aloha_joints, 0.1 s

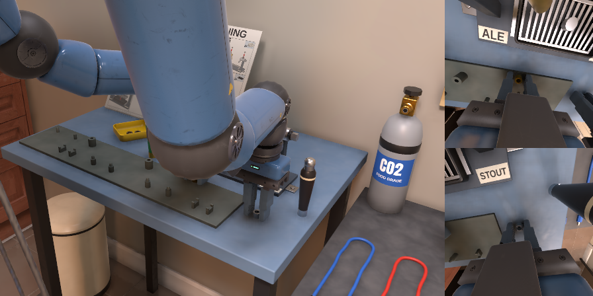R joints -12 15 68 0 -83 12, 510 -124 855, 0 0 -100, 1 -100 0, 22. L joints -21 24 55 0 -79 21, 537 40 863, 0 0 -100, 0 -100 0, 26. Torso joints 831. Base. Camera -143 -435 1360, 76 46 -46, 54 -84 4
[-0.365, 0.427, 0.960, 0.005, -1.388, 0.367, 0.28, -0.208, 0.262, 1.184, 0.002, -1.449, 0.201, 0.24, 0.831, 0.000, 0.000, 0.000]

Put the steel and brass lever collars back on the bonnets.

[-0.365, 0.427, 0.960, 0.005, -1.388, 0.367, 0.00, -0.208, 0.262, 1.185, 0.002, -1.449, 0.201, 0.00, 0.831, 0.000, 0.000, 0.000]
